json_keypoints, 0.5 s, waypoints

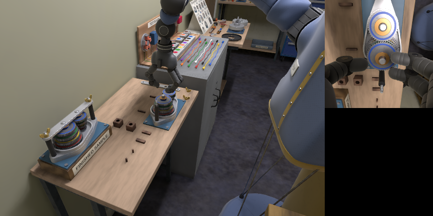R 627 -121 146, 4 0 -100, -96 27 -4, 36, tips 0 -30 159, 15 29 160, -15 28 160. Base. Camera 468 725 656, 15 -80 -58, -98 -19 0
{"arm": {"points": [622.5, -120.9, 266.1, 653.9, -128.4, 147.2, 600.2, -113.5, 145.1], "thumb": [0.0, -29.8, 158.8], "index": [15.2, 28.6, 160.0], "middle": [-15.2, 28.3, 160.0]}, "base": [0.0, 0.0, 0.000]}

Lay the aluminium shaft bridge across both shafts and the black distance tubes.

{"arm": {"points": [648.3, -215.8, 259.1, 669.8, -237.9, 139.8, 632.5, -197.2, 138.4], "thumb": [0.0, -29.7, 158.8], "index": [15.2, 28.1, 159.9], "middle": [-15.2, 27.8, 159.9]}, "base": [-0.1, 0.0, 0.000]}
